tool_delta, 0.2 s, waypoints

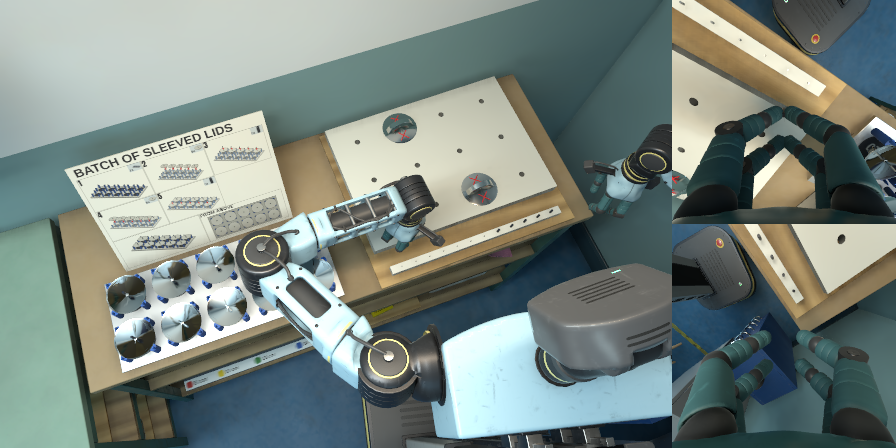R 577 1052 459, 0 100 0, 26 0 97, 25, tips 18 -21 131, 19 21 131, -19 21 132, -19 -21 131. L 150 1138 406, 1 100 1, -64 2 -77, 0, tips 19 8 130, 19 -8 131, -19 -5 130, -19 6 130. Base. Camera 2057, 0 93 36, 100 0 0

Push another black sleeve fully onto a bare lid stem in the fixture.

R500500500500500500501t500500500i500500500m500500500r500500500 L445572498498500500500t500488494i500519490m500517491r500483491 B500500500
